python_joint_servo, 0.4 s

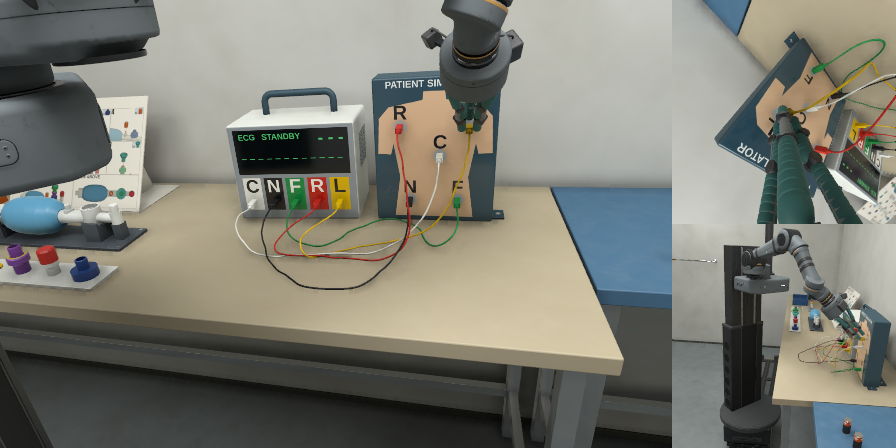R joints 47 -45 62 82 -82 -37 154, 752 22 222, 51 52 -69, -48 -49 -72, 15. Torso joints 909. Base. Camera 128 -581 432, 43 79 -43, 86 -51 -8
arm.servo_j([0.823, -0.787, 1.077, 1.430, -1.430, -0.654, 2.695])
arm.gripper.move(0.015)
torso.move(0.909)
base.move(0.000, 0.000, 0.000)

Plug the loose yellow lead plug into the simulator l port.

arm.servo_j([0.797, -0.775, 1.093, 1.402, -1.427, -0.653, 2.704])
arm.gripper.move(0.000)
